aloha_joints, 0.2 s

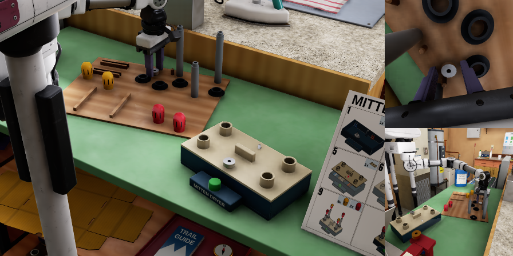R joints -45 92 99 75 86 82 64, 847 82 26, 0 0 -100, -100 7 0, 40. Torso joints 612. Base. Camera -363 -627 768, 75 36 -56, 45 -90 2
[-0.782, 1.601, 1.725, 1.310, 1.501, 1.429, 1.122, 0.37, 0.612, 0.000, 0.000, 0.000]

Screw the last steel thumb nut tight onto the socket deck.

[-0.782, 1.601, 1.725, 1.308, 1.501, 1.429, 1.123, 0.00, 0.612, 0.000, 0.000, 0.000]
